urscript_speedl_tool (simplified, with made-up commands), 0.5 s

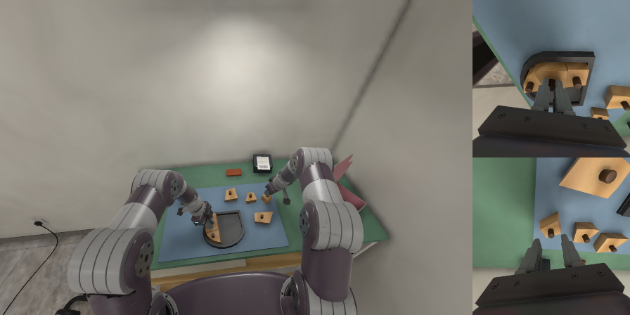R 182 769 536, -15 94 30, -89 0 -46, 40. L -123 795 372, 31 95 -7, 20 1 98, 14. Base. Camera 869, 0 69 72, 100 0 0

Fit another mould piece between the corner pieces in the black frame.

right: speedl(in_tool([0.000, 0.000, 0.000, 0.00, 0.00, 0.00]), a=5)
right: rq_move(148)
left: speedl(in_tool([0.003, -0.001, 0.008, 0.00, 0.00, 0.00]), a=5)
left: rq_move(255)
set_base([0.000, 0.000, 0.000])
